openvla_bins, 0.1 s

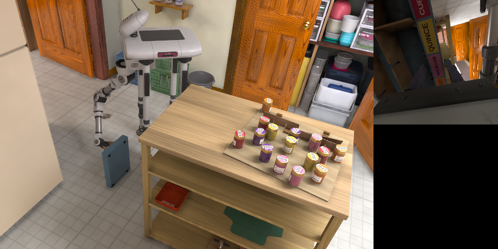R -493 213 2343, 88 33 -34, 47 -51 72, 50. Base. Camera 1783, 6 -79 -60

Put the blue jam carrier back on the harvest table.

131 128 127 128 128 128 115 128 128 128
